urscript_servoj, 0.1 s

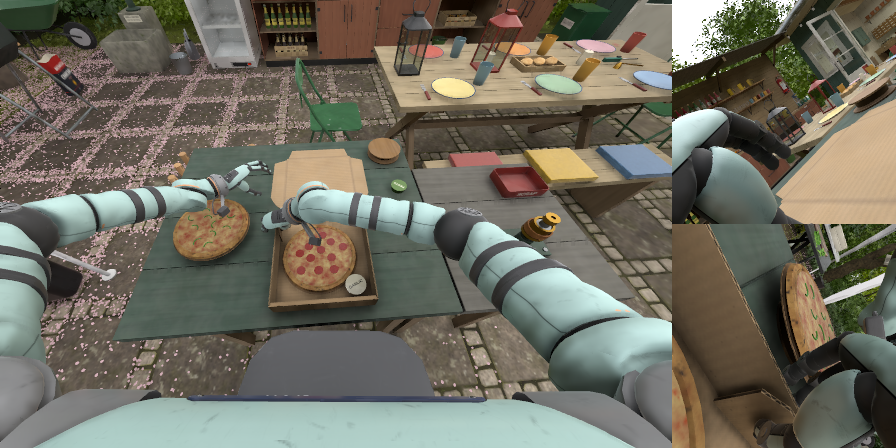R joints 64 12 -70 78 71 -44 -16, 448 169 36, 33 16 -93, -12 98 13, 17, tips 13 26 103, 17 69 108, 3 42 105. L joints 61 60 -89 73 41 32 36, 601 230 64, 37 -53 -76, -66 42 -62, 62, tips 13 -2 105, 18 -76 106, 3 -77 106. Torso joints 292. Base. Camera 108 2 568, 56 0 -83, 0 -100 0
servoj([1.1184, 0.2151, -1.2209, 1.3601, 1.2471, -0.7758, -0.2871]) # right
rq_move(202) # right
set_thumb([0.013, 0.026, 0.103]) # right
set_index([0.017, 0.069, 0.108]) # right
set_middle([0.003, 0.042, 0.105]) # right
servoj([1.0685, 1.0539, -1.5494, 1.2766, 0.7083, 0.5508, 0.6301]) # left
rq_move(58) # left
set_thumb([0.013, -0.002, 0.105]) # left
set_index([0.018, -0.076, 0.106]) # left
set_middle([0.003, -0.077, 0.106]) # left
set_torso([0.292])
set_base([0.000, 0.000, 0.0000])

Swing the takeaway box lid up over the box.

servoj([1.1185, 0.2141, -1.2209, 1.3604, 1.2443, -0.7769, -0.2837]) # right
rq_move(249) # right
set_thumb([0.014, 0.035, 0.100]) # right
set_index([0.017, 0.067, 0.107]) # right
set_middle([0.004, 0.033, 0.101]) # right
servoj([1.0584, 0.9480, -1.5547, 1.1413, 0.6901, 0.5786, 0.6344]) # left
set_base([0.000, 0.000, -0.0001])
